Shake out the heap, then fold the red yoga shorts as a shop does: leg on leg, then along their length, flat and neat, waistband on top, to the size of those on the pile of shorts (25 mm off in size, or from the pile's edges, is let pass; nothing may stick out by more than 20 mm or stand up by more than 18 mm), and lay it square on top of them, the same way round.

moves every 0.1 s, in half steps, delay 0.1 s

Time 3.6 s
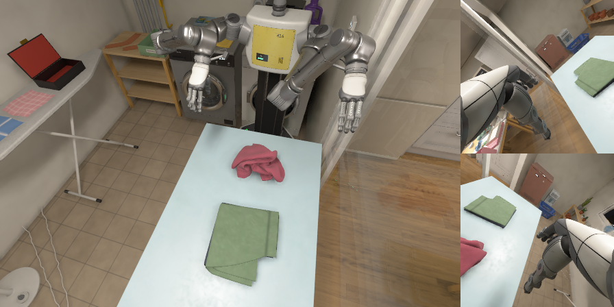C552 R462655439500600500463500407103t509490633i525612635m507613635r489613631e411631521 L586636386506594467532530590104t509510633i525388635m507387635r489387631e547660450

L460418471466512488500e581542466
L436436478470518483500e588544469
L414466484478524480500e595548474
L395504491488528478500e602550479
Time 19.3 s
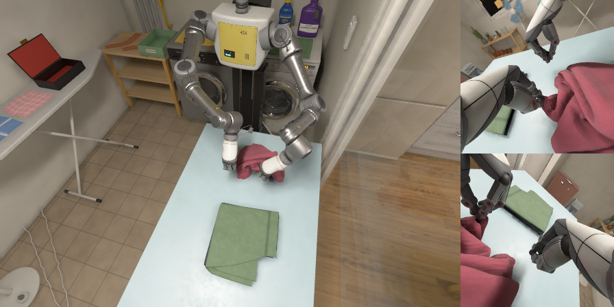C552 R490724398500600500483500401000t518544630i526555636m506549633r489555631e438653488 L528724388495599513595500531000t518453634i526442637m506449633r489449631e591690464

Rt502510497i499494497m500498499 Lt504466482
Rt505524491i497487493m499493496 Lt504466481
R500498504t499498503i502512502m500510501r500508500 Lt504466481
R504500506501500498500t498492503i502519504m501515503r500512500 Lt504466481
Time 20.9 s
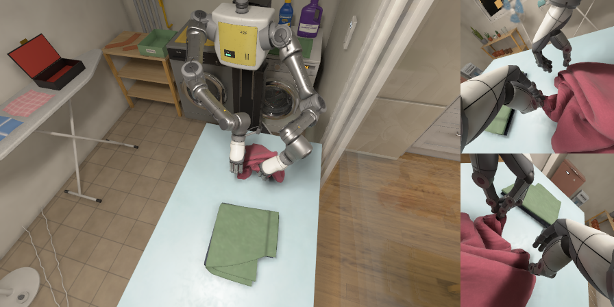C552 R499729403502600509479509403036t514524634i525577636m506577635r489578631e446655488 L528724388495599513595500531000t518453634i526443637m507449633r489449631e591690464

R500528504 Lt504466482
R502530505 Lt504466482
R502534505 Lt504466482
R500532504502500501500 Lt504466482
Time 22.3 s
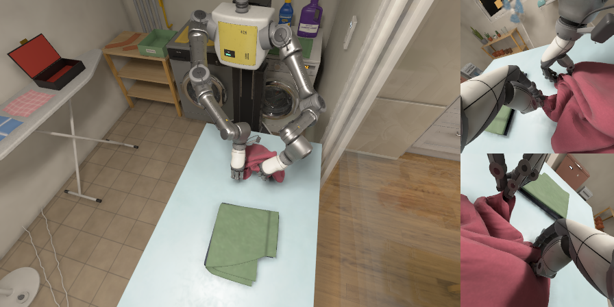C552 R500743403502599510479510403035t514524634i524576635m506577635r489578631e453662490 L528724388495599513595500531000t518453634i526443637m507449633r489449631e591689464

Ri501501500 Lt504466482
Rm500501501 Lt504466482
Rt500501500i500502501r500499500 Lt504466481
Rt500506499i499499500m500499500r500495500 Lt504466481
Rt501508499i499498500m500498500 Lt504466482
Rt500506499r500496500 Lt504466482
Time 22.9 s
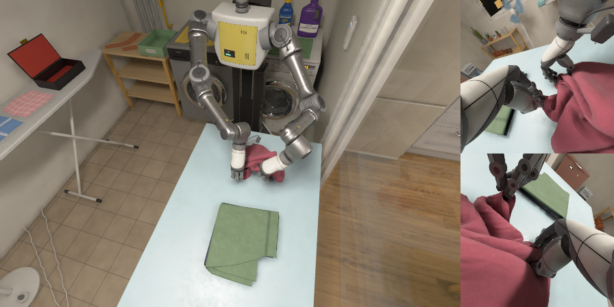C552 R500744403502599510479510403033t515527634i525577635m507576635r489575631e453663490 L528724388495599513595500531000t518453634i526443637m507449633r489449631e591689464

Rt500502500i500499500 Lt504466482
Rr500498500 Lt504466482
Rt499499500 Lt504466481
Lt504466481
Rt500499500r500499500 Lt504466482
Lt504466482
Rt500499500i500501500 Lt504466482
Lt504466482
Lt504466481
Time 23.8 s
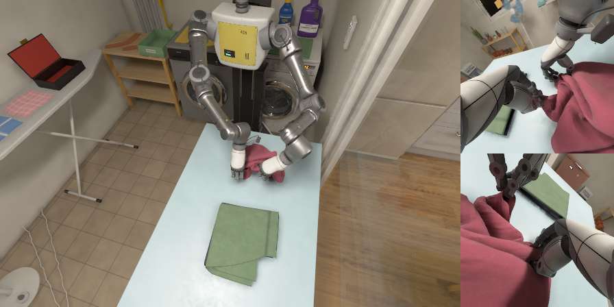C552 R500744403502599510479510403031t515528634i524576635m507575635r489570631e453663490 L528724388495599513595500531000t518453634i526443637m507449633r489449631e591689464

Rt500499501 Lt504466481
Lt504466482
Lt504466482
Lt504466482
Lt504466482
Lt504466481
Lt504466481
Rt500503499i500499500m500499500 Lt504466482
Rt501514496i500493499m500496499 Lt504466482
Rt502525492i499486497m499492498 Lt504466482
Rt503531487i498481495m499490497 Lt504466482
Rt502524490i499485496m500491498r500498500 Lt504466481
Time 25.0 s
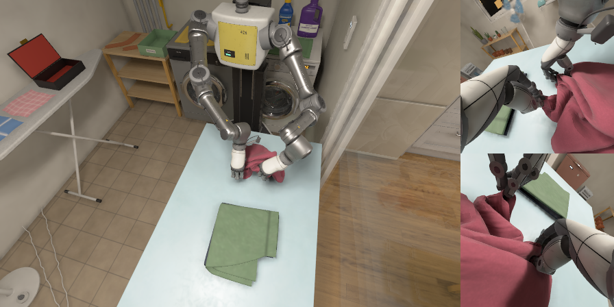C552 R500744403502599510479511403007t518545630i524567633m506569634r489570631e453663490 L528724388495599513595500531000t518453634i526443637m507449633r489449631e591689464

Rt501517493i499488496m500493498r500496500 Lt504466481
Rt501517493i499487496m500493498r500496500 Lt504466482
Rt501518491i498485495m500492497r500496500 Lt504466482
R498498504t501518491m500491497r500496500 Lt504466482
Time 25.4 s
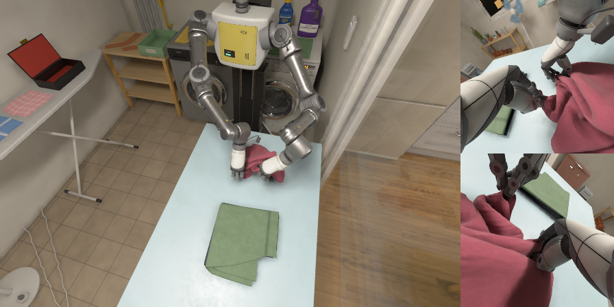C552 R500744404502599510479511403000t519549629i524565634m506566634r489566631e453663490 L528724388495599513595500531000t518453634i526443637m507449633r489449631e591689464

Rt501519490i498484494m500491497 Lt504466482
Rt501520490i499483494m500491497r500498500 Lt504466481
Rt501520490m500491497 Lt504466481
Rt501520490r500499500 Lt504466482
Rt502521489i497483493m499490496r500498500 Lt504466482
Rt502521489 Lt504466482
Rt502521489m500490496 Lt504466482
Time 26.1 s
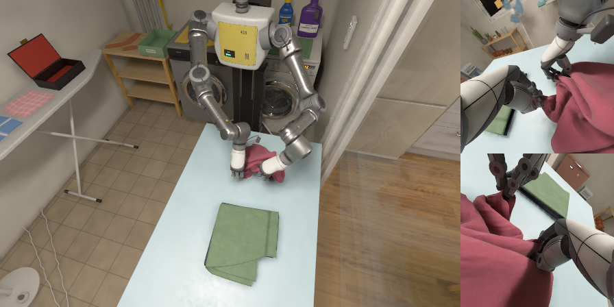C552 R500744403502599510479511403000t519549629i524564634m506564634r489561631e453663490 L528724388495599513595500531000t518453634i526443637m507449633r489449631e591689464

Rt502521489 Lt504466481
Rt502522489i498482493 Lt504466481
Rt502522489 Lt504466482
Rt502522489m499490496r500499500 Lt504466482
Rt502522489i498481493 Lt504466482
Rt502522489 Lt504466482
Rt502523489m500489496 Lt504466481
Rt502523488m500489495r500499500 Lt504466481
R496494505t502523488i496481492m500488495 L499494502500498500500t504466482
R490486502497500501500t502524488r500499500 L501492503t504466482
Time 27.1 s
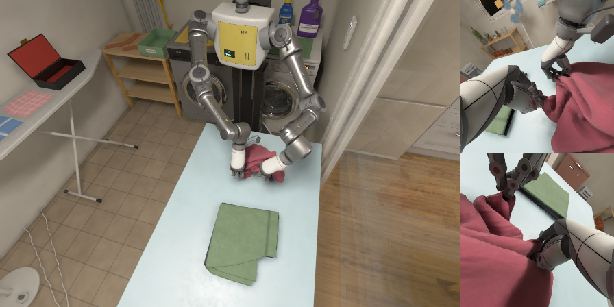C552 R500744403502599510479511403000t519549630i526564635m506564635r489560631e453663490 L528724388495599513595500531000t518453634i526443637m507449633r489449631e591689464

R484476502t502524488i497480492 L502490501498496499500t504466482
R481466503497500501500t502524488r500499500 L501488503498494499500t504466482
R477458503496502500500t502524487 L501486503498494499500t504466482
R477456503496502500500t502525487i497479491m500488494r500499500 L502484501496494498500t504466482
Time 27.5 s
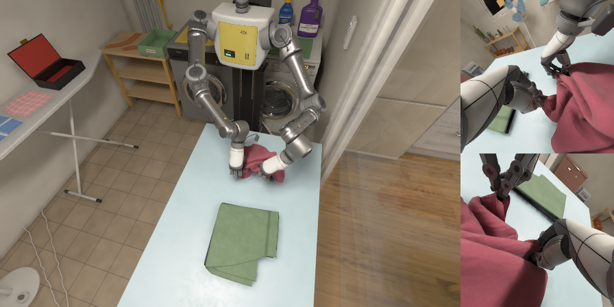C552 R497740403502600509479509403000t519549631i524565635m506563636r489558631e448660489 L529723388495599513594500533000t518453634i526443637m507449633r489449631e592689465

R476456501496502500500t502525487 L503484499496494498500t504466481
R474454500496502500500t502525487 L502484501498494499500t504466482
R474452500495502502500t502525487 L502486501498494499500t504466482
R476454501t502525487i499478491 L502486501498494499500t504466482
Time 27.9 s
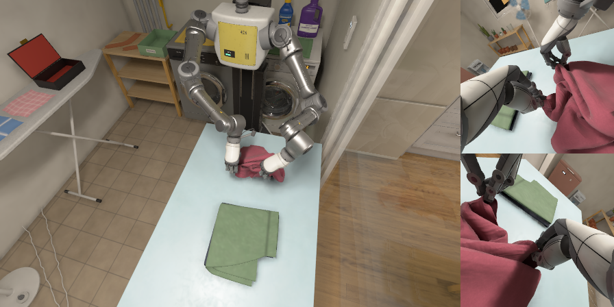C552 R492731403501600505477505403000t519549631i523565635m507562635r489558631e440654488 L529720387495599511593500537000t518453634i526443637m507449633r489449631e593689465

R476456501496502500500t502525487 L502486501496494498500t504466482
R478460502496502500500t502525487 L502486501498494499500t504466482
R480464502t503525486r500499500 L501488503498494499500t504466482
R482468501497500501500t503525486 L501488503498496499500t504466482
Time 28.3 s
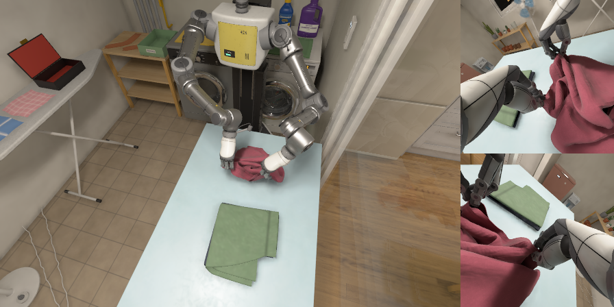C552 R488722402500600502476502403000t519549631i525564635m507562635r489558631e434649488 L530718387496600509591500542000t518453634i526443637m507449633r489449631e595689466

R488476502t503525486 L501492503498498499500t504466482
Rt503525486 L501494503t504466482
R498496504t503525486 Lt504466482
Rt503525486 Lt504466482
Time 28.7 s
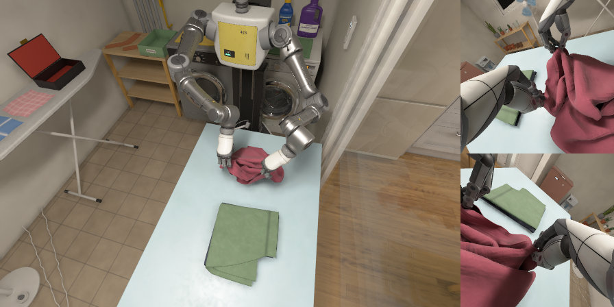C552 R485718402500600500476500403000t519549631i525564635m507562635r489557631e431646488 L530717386496600508590500543000t518453634i526443637m507449633r489449631e595689466

Rt503525486 Lt504466482
R498492506498502499500t503525486 L499492502500498500500t504466482
R494478508t503525486 L502480501498496499500t504466482
R492466514498502499500t503525486 L504466500496494500500t504466482
R491458518498504499500t503525486 L507458499495494502500t504466482
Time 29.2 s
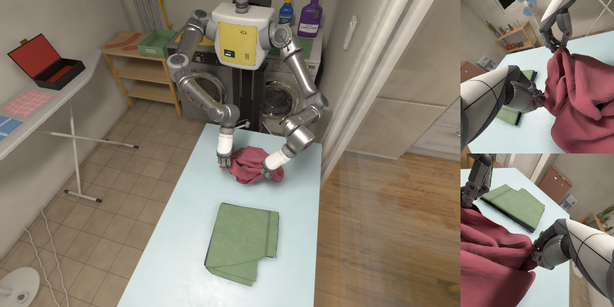C552 R485716402500600500475500403000t519549631i525564635m507563635r489557631e430645488 L530715386496600508589500545000t518453634i526443637m507449633r489449631e596688466

R491452518497506501500t503525486 L507454499495494502500t504466482
R491448518t503525486e484476502 L507450499495492502500t504466482
R490444520499504502500t503525486e481476503 L508446497495492502500t504466482
R487440521497506501500t503525486 L508444497495492502500t504466482
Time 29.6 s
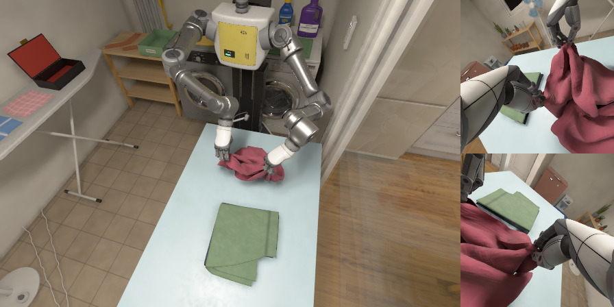C552 R483707405500600498473498404000t519549631i525564635m507563635r489557631e426639489 L532706385494600503587504549000t518453634i526443637m507449633r489449631e598687465

R487436521497506501500t503525486 L508438497492492503500t504466482
R489436521497506501500t503525486 L507438499492492503500t504466482
R491432522497506501500t503525486 L508432497494492504500t504466482
R489430521497506501500t503525486 L507432499494490504500t504466482
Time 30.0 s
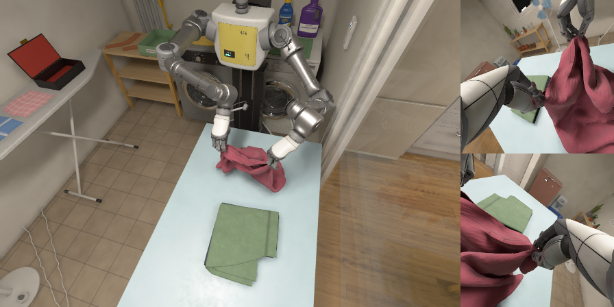C552 R481695409499600496469496405000t519549631i525564635m507563635r489557631e421631490 L534694384492600498584508554000t518453634i527443637m507449633r489449631e600683464

R489428521497506501500t503525486 L504430500495490502500t504466482
R490426520497506501500t503525486 L503426499495492502500t504466482
R492424520497506503500t503525486 L501424498495492502500t504466482e490472483
R492422520495506502500t503525486 L500424500494492504500t504466482e487476484
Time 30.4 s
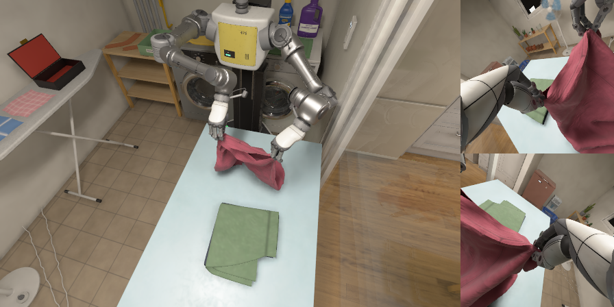C552 R479680413498600494464493407000t519549631i525564635m507563635r489557631e418622492 L535680382490599494580512559000t518453634i527443637m507449633r489449631e601677462

R493422521495506502500t503525486e497464507 L500424500494492504500t504466482
R492424518497506503500t503525486 L497424501495492502500t504466482
R492422518497506503500t503525486 L497422501495492502500t504466482
R492422518495506502500t503525486 L497422501495492502500t504466482
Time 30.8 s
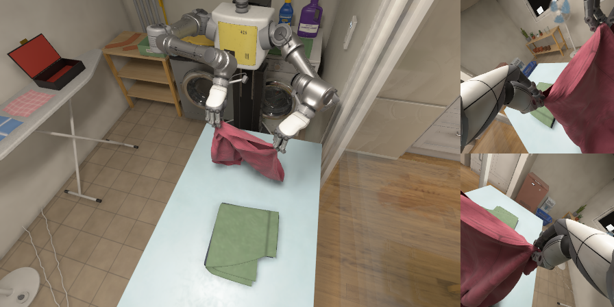C552 R477664416496599490461489409000t519549631i525564635m507563635r489557631e417612494 L535664381488599489576516563000t518453634i527443637m507449633r489449631e600671459

R495422517495504502500t503525486 L497422501497492503500t504466482
R495422517495504502500t503525486 L497424501497494503500t504466482
R495426517495506502500t503525486 L499426502497494503500t504466482
R493428517495506502500t503525486 L499428502497494503500t504466482
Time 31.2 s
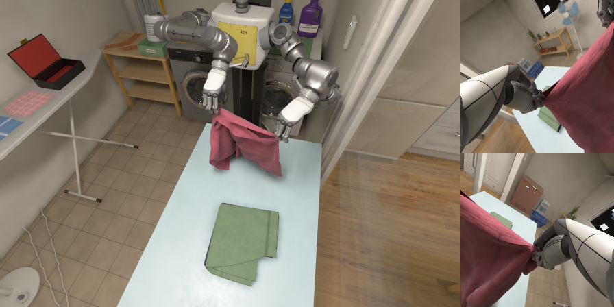C552 R476648419493599487458485411000t519549631i525564635m507563635r489557631e417603497 L535649381487598486572519566000t518453634i527443637m507449633r489449631e598663455

R496428516495506502500t503525486 L500428500497494503500t504466482
R496430516494504504500t503525486 L500430500497494503500t504466482
R495436513494504504500t503525486 L499434502497494503500t504466482
R495438513495504502500t503525486 L499438502497494503500t504466482
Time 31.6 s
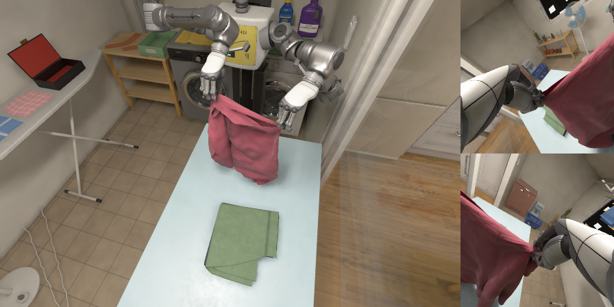C552 R476634421491598483455481413000t519549631i526564635m507563635r489557631e418594500 L534634380485597484569522569000t518453634i527443637m507449633r489449631e596654452

R495442513495504502500t503525486 L502442501t504466482
R495446513497504503500t503525486 L502446501497496501500t504466482
R495450511497504503500t503525486e511486505 L503450499497496501500t504466482
R494456508497504503500t503525486 L503454499499496502500t504466482
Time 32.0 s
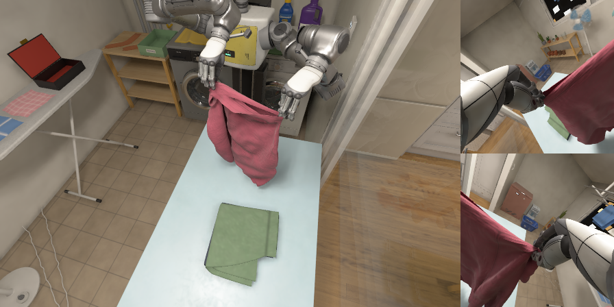C552 R476622423489597480453477415000t519549631i526564635m507563635r489557631e420588503 L534622380484597482566524571000t518452634i527443637m507449633r489449631e594647450

R494466508t503525486 L502464501499498502500t504466482
R493480506497502501500t503525486 Lt504466482
Rt503525486 L504494502t504466482
Rt503525486 Lt504466482
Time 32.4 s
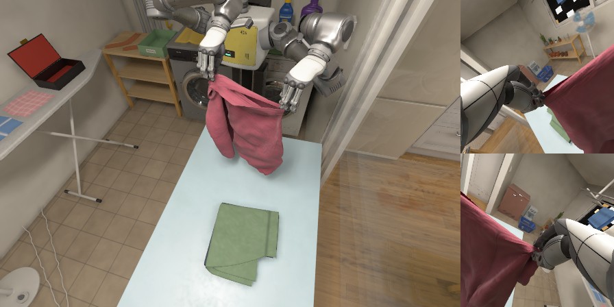C552 R476615423487597478452475416000t519549631i526564635m507563635r489557631e422585504 L534615380482597481565526572000t518452634i527443637m507449633r489449631e592642449

Rt503525486 Lt504466482
Rt503525486 Lt504466482
Rt503525486 Lt504466482
Rt503525486 Lt504466482 B501496504
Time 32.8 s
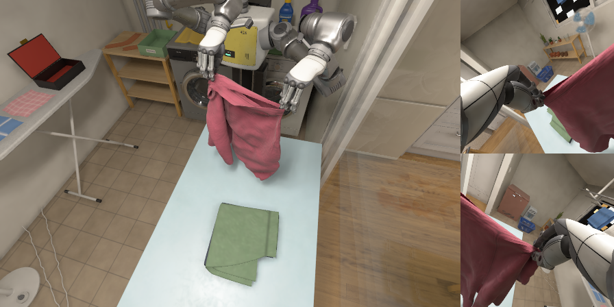C552 R476615423487597478452474416000t519549631i526564635m507563635r489557631e422585504 L534615380482597481565526572000t518452634i527443637m507449633r489449631e592642449

Rt503525486 Lt504466481 B503486515
Rt503525486 Lt504466481 B506472531
R486500507t503525486 Lt504466482 B510459546
Rt503525486 Lt504466482 B513449558
